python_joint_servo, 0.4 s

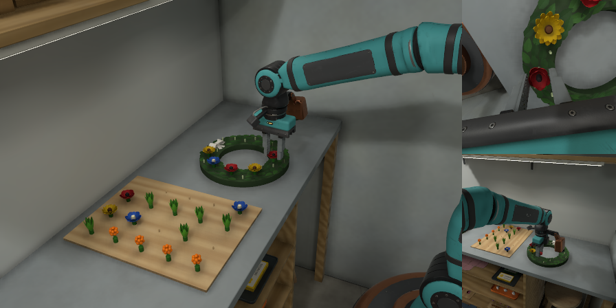R joints 0 -4 115 0 69 87, 591 5 68, 0 1 -100, 100 6 0, 32. Camera 36 915 692, 53 -68 -51, -80 -60 -4
arm.servo_j([-0.008, -0.078, 2.012, 0.007, 1.204, 1.511])
arm.gripper.move(0.032)

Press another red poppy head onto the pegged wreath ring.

arm.servo_j([-0.009, -0.059, 2.056, 0.006, 1.142, 1.514])
arm.gripper.move(0.022)
